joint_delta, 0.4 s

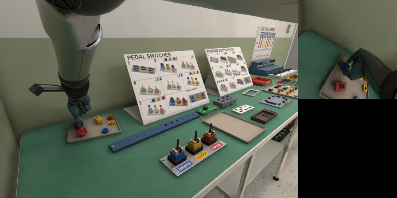R joints -14 83 -47 53 50 25 8, 780 -110 29, 1 -1 -100, 85 -52 1, 6, tips 15 33 124, 15 63 125, 7 44 72, -10 40 64, -21 39 57. Torso joints 764. Base. Camera 265 191 330, 50 -78 -36, -84 -54 0

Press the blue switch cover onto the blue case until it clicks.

R478410499583504515443494t504534483i507466483m500500495r500500495l500501497
